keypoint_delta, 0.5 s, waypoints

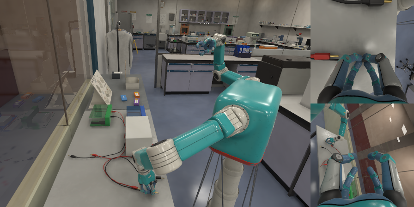R 285 162 1177, -66 21 -72, -74 -32 59, 39, tips 0 -27 123, 26 0 123, 0 26 123, -26 0 123. L 11 790 697, 23 97 -3, 80 -17 58, 8, tips 0 12 123, 9 0 121, 0 -9 121, -15 0 122. Base. Camera 813, 2 41 91, 100 -5 0

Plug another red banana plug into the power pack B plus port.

R500500500504501497497498503t500500500i501500500m500501500r499500500 L496472475493502496506499505t500483490i480500486m500519488r524500485 B500500500
